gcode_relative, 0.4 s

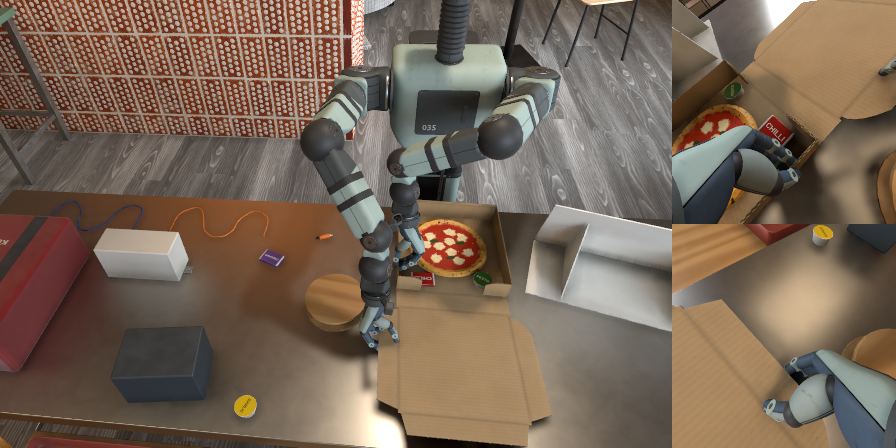R 582 -122 25, 21 64 -74, 16 -77 -62, 21, tips 13 23 105, 20 57 105, 6 56 105, -8 34 56. L 372 -101 52, 23 -50 -84, -14 -87 48, 1, tips 13 -32 104, 18 -45 105, 3 -46 105, -11 -44 102. Base. Camera 1192 -155 1016, -70 -9 -71, -9 100 -4

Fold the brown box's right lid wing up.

T1 G91 G1 X0.0 Y0.0 Z0.0 A0.0 B0.0 C0.0 S19.3
T1 M100 (index) 0.1 -1.3 -0.4
T2 G91 G1 X-0.2 Y-0.3 Z-1.3 A0.1 B0.0 C0.0 S0.0
T2 M100 (thumb) -0.9 7.1 2.9
T2 M100 (index) -0.1 -3.5 1.0
T2 M100 (middle) 0.5 -2.5 1.0
T2 M100 (ring) -0.6 -1.6 0.6
